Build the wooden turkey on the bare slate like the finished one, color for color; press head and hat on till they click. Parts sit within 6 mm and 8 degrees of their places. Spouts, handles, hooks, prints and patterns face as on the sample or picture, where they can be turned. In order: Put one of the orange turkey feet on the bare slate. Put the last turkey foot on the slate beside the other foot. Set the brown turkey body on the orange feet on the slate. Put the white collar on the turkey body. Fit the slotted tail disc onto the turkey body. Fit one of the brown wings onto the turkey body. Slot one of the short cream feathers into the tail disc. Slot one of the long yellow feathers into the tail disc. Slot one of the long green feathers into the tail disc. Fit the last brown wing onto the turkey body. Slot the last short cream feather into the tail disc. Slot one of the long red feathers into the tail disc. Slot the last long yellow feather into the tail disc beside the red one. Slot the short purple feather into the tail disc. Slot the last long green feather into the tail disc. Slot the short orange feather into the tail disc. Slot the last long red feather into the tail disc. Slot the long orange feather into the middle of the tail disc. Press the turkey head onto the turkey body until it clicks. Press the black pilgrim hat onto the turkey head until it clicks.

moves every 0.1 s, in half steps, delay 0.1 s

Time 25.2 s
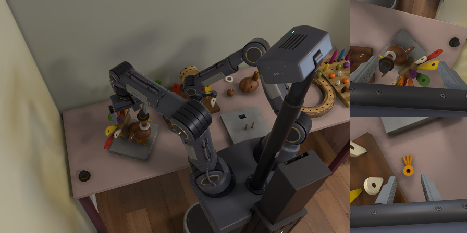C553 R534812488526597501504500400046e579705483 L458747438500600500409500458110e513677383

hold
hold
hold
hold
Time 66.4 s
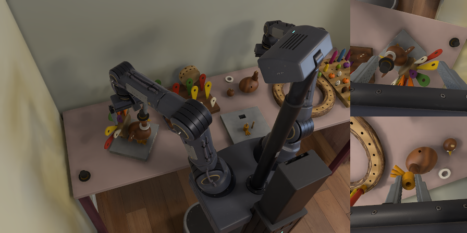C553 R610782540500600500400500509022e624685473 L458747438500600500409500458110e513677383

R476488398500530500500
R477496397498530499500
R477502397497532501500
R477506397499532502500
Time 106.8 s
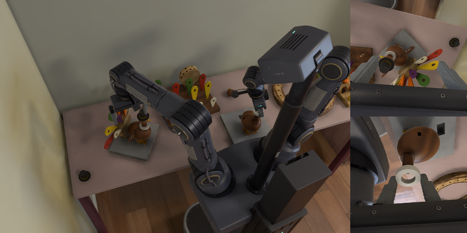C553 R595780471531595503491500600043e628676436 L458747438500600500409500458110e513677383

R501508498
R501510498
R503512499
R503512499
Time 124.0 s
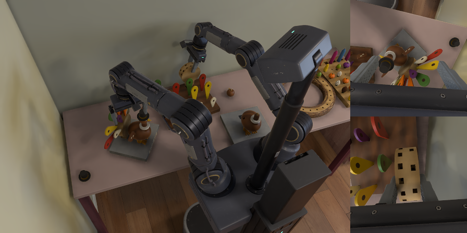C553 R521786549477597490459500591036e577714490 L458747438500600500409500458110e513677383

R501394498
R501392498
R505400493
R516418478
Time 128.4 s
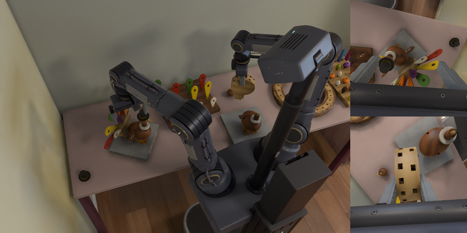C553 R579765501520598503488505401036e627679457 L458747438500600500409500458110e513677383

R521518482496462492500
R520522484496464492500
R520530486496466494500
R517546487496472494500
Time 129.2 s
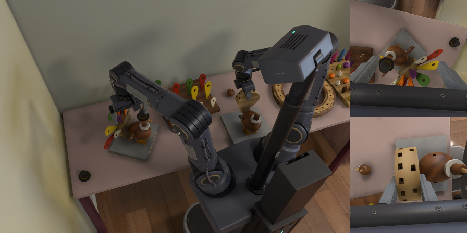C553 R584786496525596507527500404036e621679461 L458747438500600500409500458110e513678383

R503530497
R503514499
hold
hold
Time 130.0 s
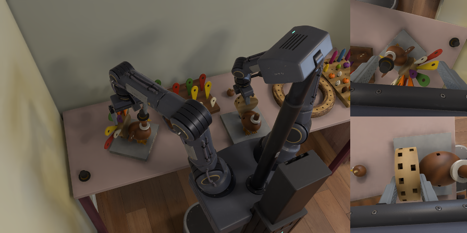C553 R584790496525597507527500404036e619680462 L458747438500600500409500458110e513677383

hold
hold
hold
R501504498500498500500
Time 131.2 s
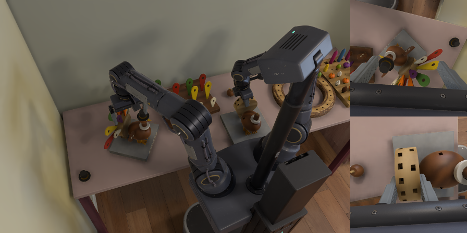C553 R584795496525597507528500404036e616681464 L458747438500600500409500458110e513677383

R501512498
R503512499
R503510499
R503510499
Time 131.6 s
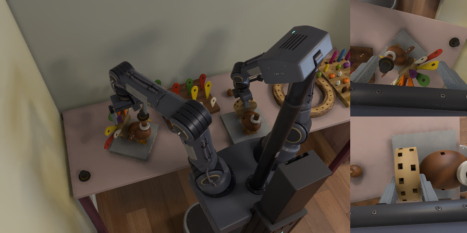C553 R584797496525597507528500404036e614681465 L458747438500600500409500458110e513677383

R503516499
R503500499
hold
hold
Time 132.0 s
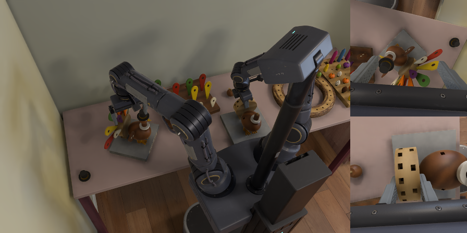C553 R584797496525597507528500404036e614681465 L458747438500600500409500458110e513678383

hold
hold
hold
hold
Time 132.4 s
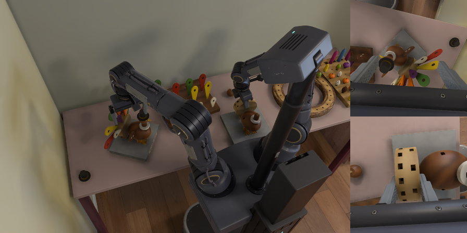C553 R584797496525597507528500404036e614681465 L458747438500600500409500458110e513678383

hold
hold
hold
hold
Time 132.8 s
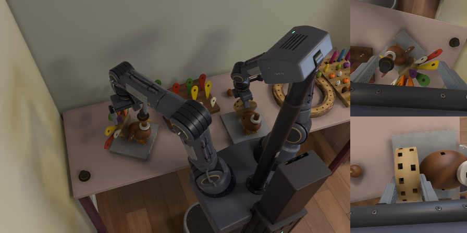C553 R584797496525597507528500404036e614681465 L458747438500600500409500458110e513677383

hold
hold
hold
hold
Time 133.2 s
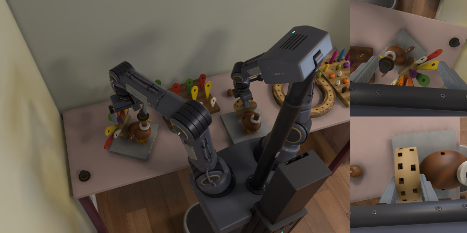C553 R584797496525597507528500404036e614681465 L458747438500600500409500458110e513677383

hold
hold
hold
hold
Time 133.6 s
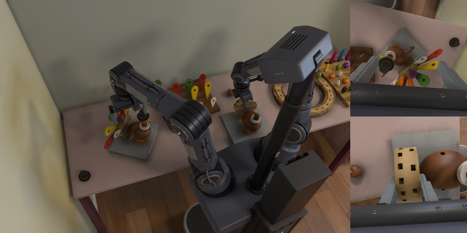C553 R584797496525597507528500404036e614681465 L458747438500600500409500458110e513677383

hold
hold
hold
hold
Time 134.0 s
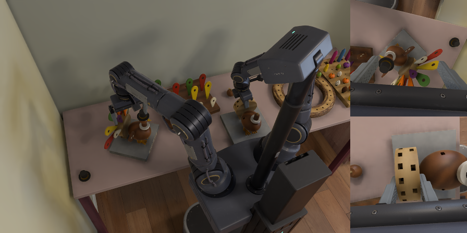C553 R584797496525597507528500404036e614681465 L458747438500600500409500458110e513677383

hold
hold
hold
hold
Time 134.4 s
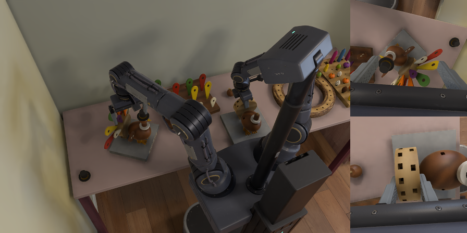C553 R584797496525597507528500404036e614681465 L458747438500600500409500458110e513677383

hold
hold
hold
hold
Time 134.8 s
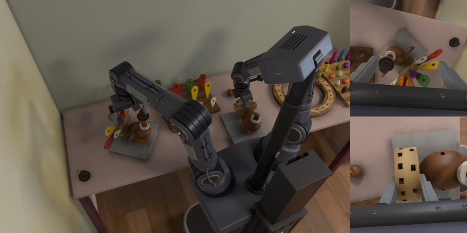C553 R584797496525597507528500404036e614681465 L458747438500600500409500458110e513677383

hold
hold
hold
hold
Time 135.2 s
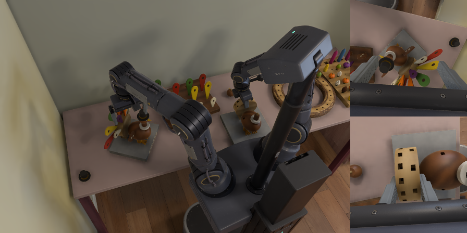C553 R584797496525597507528500404036e614681465 L458747438500600500409500458110e513677383

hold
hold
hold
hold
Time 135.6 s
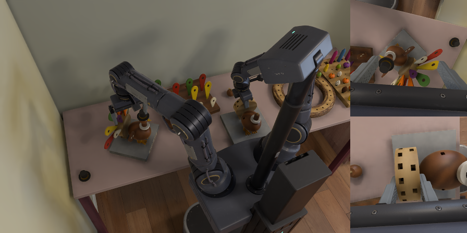C553 R584797496525597507528500404036e614681465 L458747438500600500409500458110e513677383

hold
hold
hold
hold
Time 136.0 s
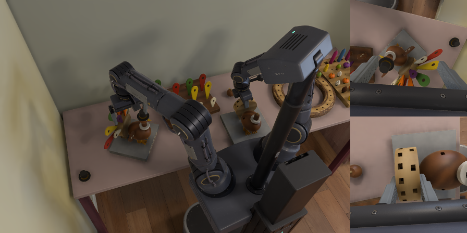C553 R584797496525597507528500404036e614681465 L458747438500600500409500458110e513677383

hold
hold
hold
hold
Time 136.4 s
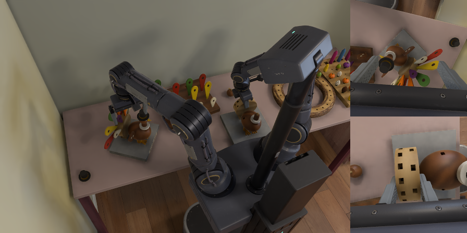C553 R584797496525597507528500404036e614681465 L458747438500600500409500458110e513677383

R501500498500500500513
hold
hold
hold
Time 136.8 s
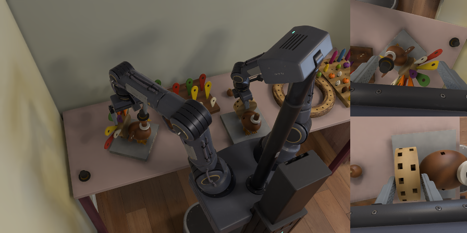C553 R584797496525597507528500404049e614681466 L458747438500600500409500458110e513678383

R501494498
R499484497
R495470496
R489452496
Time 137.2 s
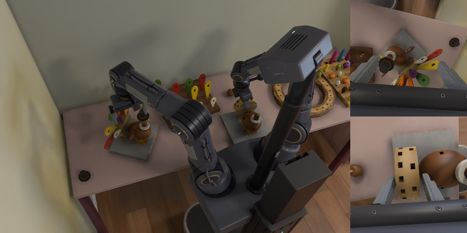C553 R584794496525597507528500404049e616681464 L458747438500600500409500458110e513677383

R480442495499500502500
R466444494499498504500
R446458496497498508474
R422480500496496511500
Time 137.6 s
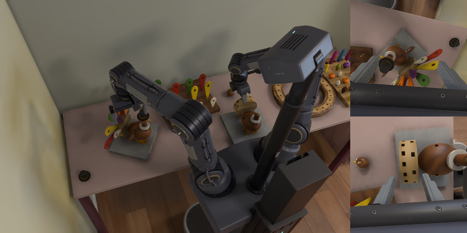C553 R575782495522597506529500404049e619680461 L458747438500600500409500458110e513677383

R404500502495494515500
R397514504494494517500
R399522505493494519500
R397526504493492521500
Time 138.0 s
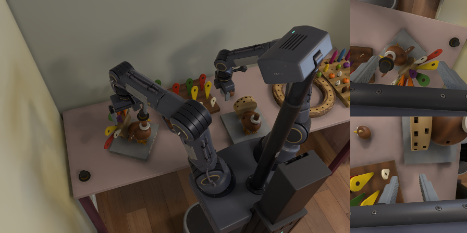C553 R553784497510599502533499406024e607683467 L458747438500600500409500458110e513677383

R397526502493492521500
R397528504493494519500
R401528504495494520500
R408530504495494520500
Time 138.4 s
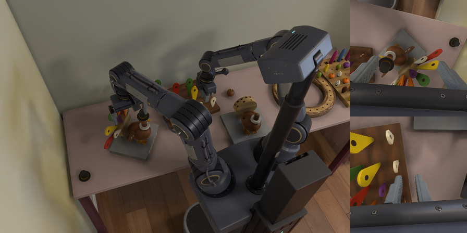C553 R530791498496600497539499408023e594690474 L458747438500600500409500458110e513677383

R423530503495496515500
R444530502496496511500
R468528500
R485524499
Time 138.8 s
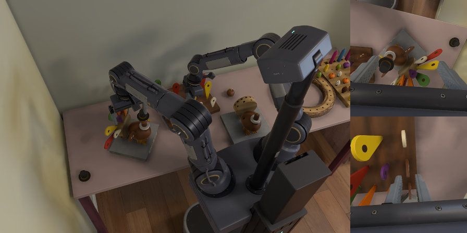C553 R517798498488599494541499409023e586697479 L458747438500600500409500458110e513677383

R496518499
R503508499
hold
hold
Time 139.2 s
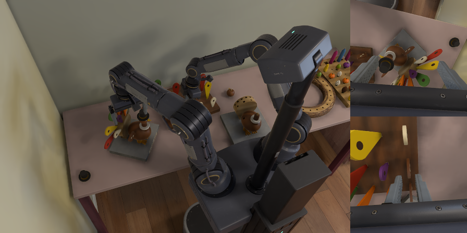C553 R516800498488599494541500409023e585698480 L458747438500600500409500458110e513677383

hold
hold
hold
hold
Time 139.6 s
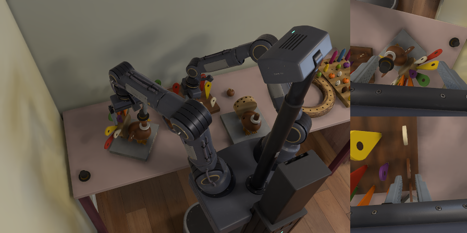C553 R516800498488599494541500409023e585698480 L458747438500600500409500458110e513677383

hold
hold
hold
hold
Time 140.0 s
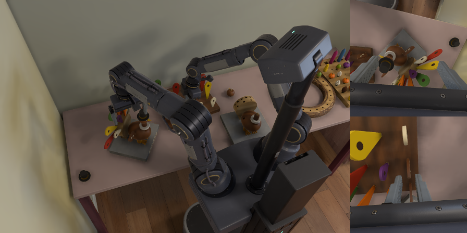C553 R516800498488599494541500409023e585698480 L458747438500600500409500458110e513677383

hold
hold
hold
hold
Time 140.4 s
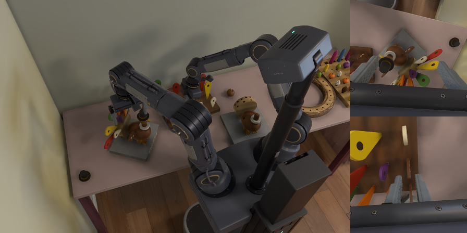C553 R516800498488599494541500409023e585698480 L458747438500600500409500458110e513677383

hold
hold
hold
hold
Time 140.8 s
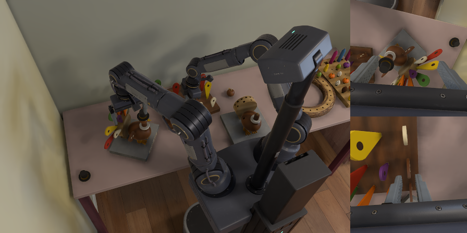C553 R516800498488599494541500409023e585698480 L458747438500600500409500458110e513677383

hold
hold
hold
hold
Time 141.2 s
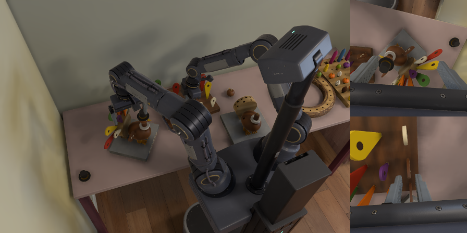C553 R516800498488599494541500409023e585698480 L458747438500600500409500458110e513677383

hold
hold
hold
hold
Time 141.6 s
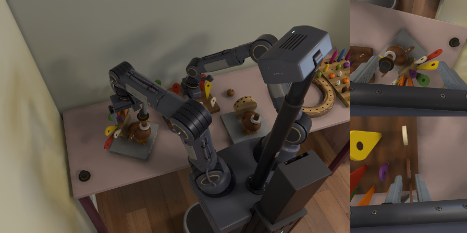C553 R516800498488599494541500409023e585698480 L458747438500600500409500458110e513677383

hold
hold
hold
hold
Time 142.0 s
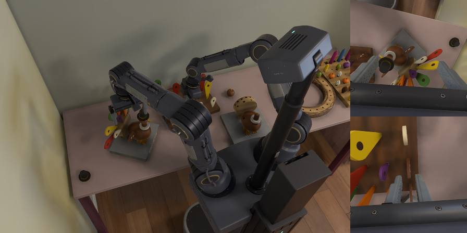C553 R516800498488599494541500409023e585698480 L458747438500600500409500458110e513677383

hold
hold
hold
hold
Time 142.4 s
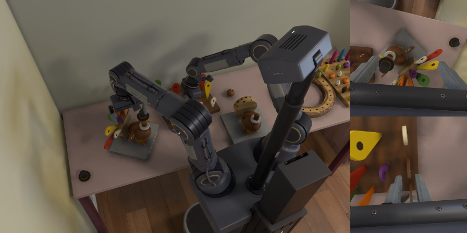C553 R516800498488599494541500409023e585698480 L458747438500600500409500458110e513677383

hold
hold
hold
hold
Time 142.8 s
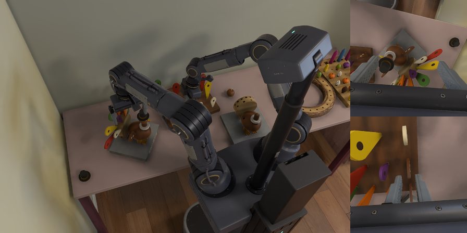C553 R516800498488599494541500409023e585698480 L458747438500600500409500458110e513677383

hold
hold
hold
R501506498
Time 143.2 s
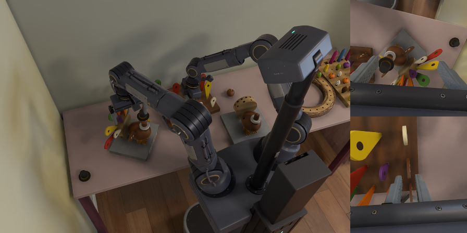C553 R516800498488599494541500409023e585698480 L458747438500600500409500458110e513677383

R501514498
R499526497
R499534497
R497536497e478516503
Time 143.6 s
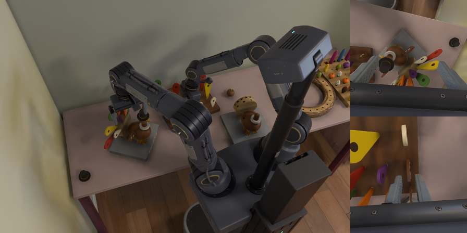C553 R515806498488599494541500409023e582700481 L458747438500600500409500458110e513677383

R497536497
R499528497
R501518498
R503508499
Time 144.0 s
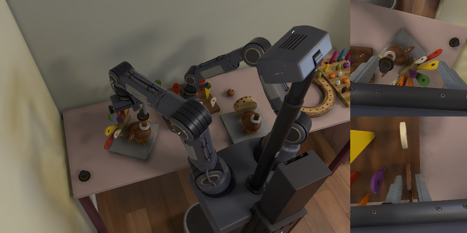C553 R514812497488599494541500409023e578703481 L458747438500600500409500458110e513677383

hold
R503498499
R503498499500500500476
hold
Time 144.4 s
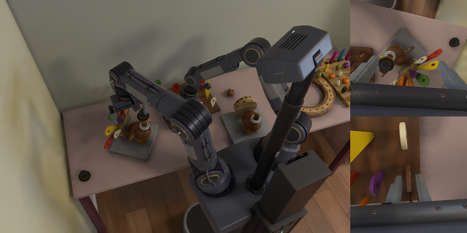C553 R515812497488599494541500409023e578703482 L458747438500600500409500458110e513677383

hold
hold
hold
hold
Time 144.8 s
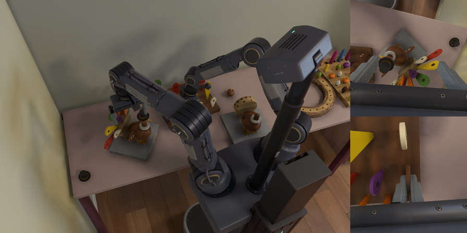C553 R515813497488599494541500409006e578703482 L458747438500600500409500458110e513677383

R503496499
R501486498
R503472499
R507452498499500502500
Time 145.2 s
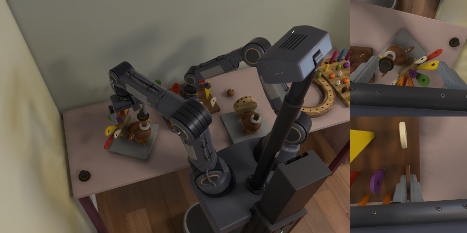C553 R515810497488599494541500409005e579702481 L458747438500600500409500458110e513677383

R513434498499500504500
R535422497497502509500
R557416495496504518500
R575420492492504523500
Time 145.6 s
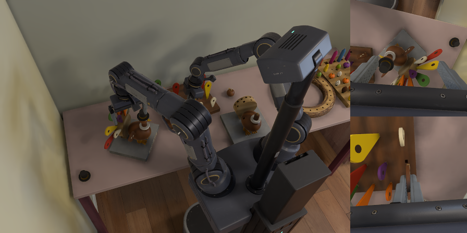C553 R520796497482598493540501408005e588696479 L458747438500600500409500458110e513677383

R581428492492502523500
R587436494491502525500
R594446493489504526500
R599460490489504526500
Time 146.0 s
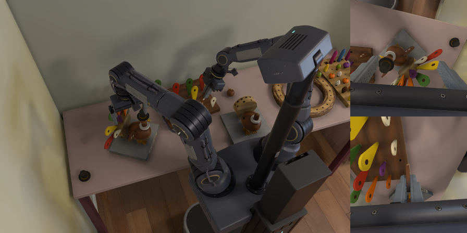C553 R540780495462592487537503407005e622684473 L458747438500600500409500458110e513677383

R603470491491502525500
R604480492490502524500
R603488490490502524500
R607494491490502524500
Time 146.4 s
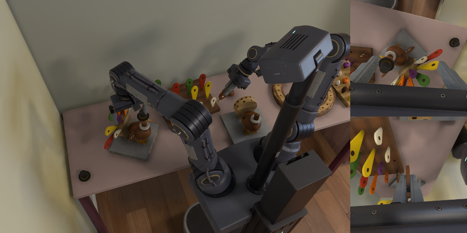C553 R563775493445581482534503406005e642682459 L458747438500600500409500458110e513677383

R605496490490502522500
R604494492490502522500
R607494491491502525500
R605496490491502525500
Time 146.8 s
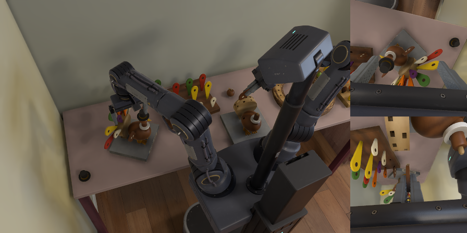C553 R586774491430569479531503405005e647681449 L458747438500600500409500458110e513677383

R607496491490502524500
R606498493490500522500
R604504492490500522500
R598516492490502522500
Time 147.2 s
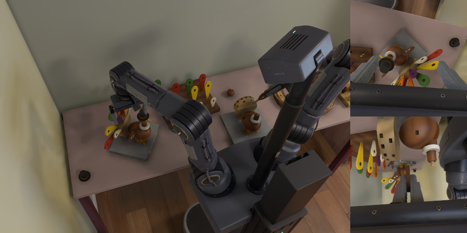C553 R609773490419553477529502404005e648682453 L458747438500600500409500458110e513677383

R583528493489502519500
R551544494491500514500
R520558497495498509500
R490562492e512536562
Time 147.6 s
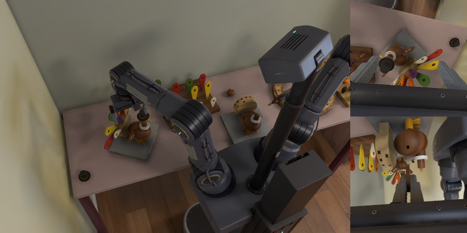C553 R621782489413542475528500404005e654690468 L459747438500600500409500458110e513677383

R470556489499500502500
R468536489
R476520490
R487508493
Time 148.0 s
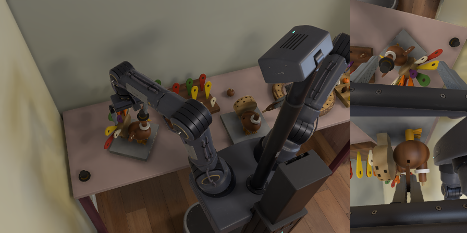C553 R615791487412541475527500404005e655694476 L458747438500600500409500458110e513677383

hold
hold
hold
hold
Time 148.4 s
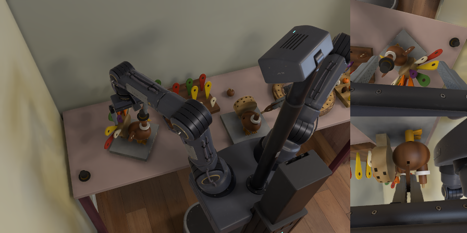C553 R614791487412541475528500404005e655694476 L458747438500600500409500458110e513677383

R499500497
hold
hold
hold
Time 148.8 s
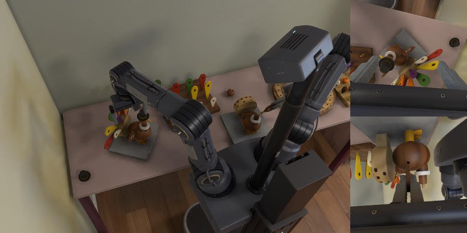C553 R614791487412541475528500404005e655694476 L458747438500600500409500458110e513677383

hold
hold
hold
hold
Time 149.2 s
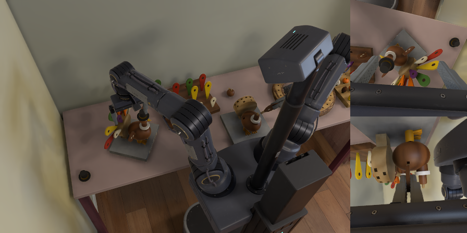C553 R614791487412541475528500404005e655694476 L458747438500600500409500458110e513677383

hold
hold
R497500497
R491502495
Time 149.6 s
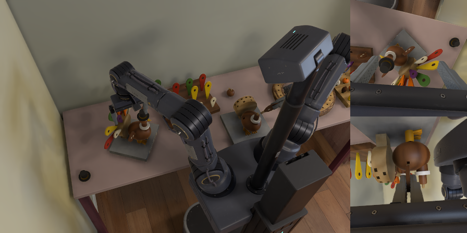C553 R614792487412541475528500404005e655694476 L458747438500600500409500458110e513677383

R489504496
R491504497
R491504495
R491504495
